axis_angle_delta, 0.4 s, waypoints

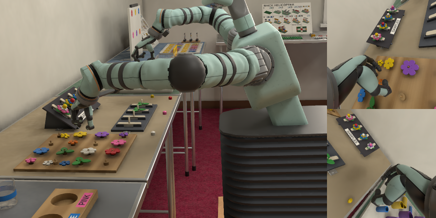R 548 -265 152, 0 0 -100, 98 18 0, 17, tips 14 18 90, 14 60 91, 6 36 62. L 632 309 51, -1 -3 -100, -85 53 -1, 16, tips 14 -19 90, 14 -59 91, 5 -36 62. Base. Camera 205 1478 453, 15 -95 -28, -99 -14 -4

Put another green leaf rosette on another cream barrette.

right position: 0.0 0.0 0.0; gripper: 1.7; index: 0.0 0.0 0.0; middle: 0.0 0.0 -0.1
left position: 3.3 10.4 -0.8; rotation: 0.98 -0.11 -0.15 1.8; gripper: 1.5; thumb: 0.0 -0.1 0.0; index: 0.0 0.0 0.0; middle: 0.0 0.0 0.0
base: 0.0 0.0 0.0
